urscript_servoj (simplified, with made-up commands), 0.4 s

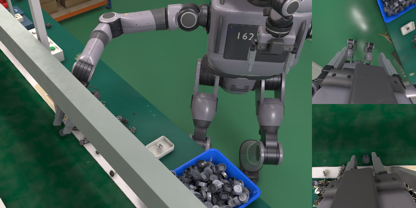R joints 17 82 -16 85 62 -63 40, 461 -651 40, 45 -34 -83, -61 -79 -1, 46. L joints 136 1 -105 67 -43 98 -117, 403 -7 308, 0 0 -100, 0 -100 0, 94. Torso joints 224. Camera 1312 -235 979, -73 -8 -68, -11 99 0
right: servoj([0.2917, 1.4318, -0.2774, 1.4759, 1.0782, -1.0910, 0.6944])
right: rq_move(129)
left: servoj([2.3739, 0.0235, -1.8311, 1.1689, -0.7490, 1.7023, -2.0498])
left: rq_move(0)
set_torso([0.224])

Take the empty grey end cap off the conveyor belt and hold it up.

right: servoj([0.3052, 1.3884, -0.2904, 1.4269, 1.0542, -1.0788, 0.6658])
